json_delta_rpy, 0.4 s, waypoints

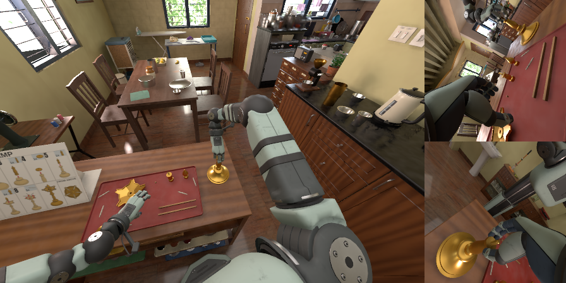R 484 -263 1002, 2 1 -100, -93 35 -1, 21, tips 11 22 104, 20 55 105, 6 56 105, -8 33 51. L 447 111 951, 41 -10 -91, -63 69 -36, 52, tips 13 -7 105, 18 -72 105, 3 -72 105, -10 -72 102. Base. Head -27 46. Camera 127 -38 1548, 62 -32 -72, -46 -89 0

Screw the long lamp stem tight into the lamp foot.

{"right": {"position": {"x": 0.0, "y": 0.0, "z": -2.0}, "rotation": {"roll": 0.3, "pitch": 0.3, "yaw": -49.4}, "grip": 0.08, "thumb": {"thumb_x": 3.2, "thumb_y": 15.8, "thumb_z": -4.6}, "index": {"index_x": -1.4, "index_y": -7.6, "index_z": -2.1}, "middle": {"middle_x": -0.5, "middle_y": -9.1, "middle_z": -3.1}, "ring": {"ring_x": 0.0, "ring_y": 0.0, "ring_z": -1.7}}, "left": {"position": {"x": 0.2, "y": 0.6, "z": -0.4}, "rotation": {"roll": -0.3, "pitch": 0.4, "yaw": 0.2}, "thumb": {"thumb_x": 0.1, "thumb_y": 0.2, "thumb_z": 0.0}, "index": {"index_x": 0.0, "index_y": -0.2, "index_z": 0.0}, "middle": {"middle_x": -0.1, "middle_y": -0.4, "middle_z": -0.1}, "ring": {"ring_x": -0.1, "ring_y": -0.4, "ring_z": 0.0}}, "base": {"forward": 0.1, "left": -0.4, "turn_left": 0.0}}
